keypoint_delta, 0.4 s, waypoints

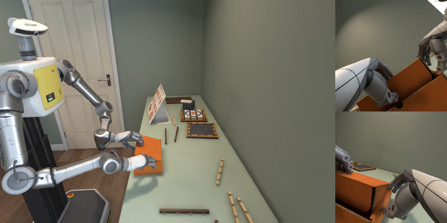R -132 669 826, 29 81 51, 92 -39 9, 49, tips 13 19 134, 25 84 135, 6 83 135, -12 84 131. L -194 630 957, 69 73 3, -73 69 -3, 37, tips 14 -26 134, 25 -78 135, 7 -79 135, -12 -77 131. Base. Camera 1524, -1 39 92, 100 2 0

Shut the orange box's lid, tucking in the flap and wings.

R500504500502500498495505498t500500500i498494499m500499500r500500500 L495513499520484501496501500t501493498i499504500m500502500r500500500
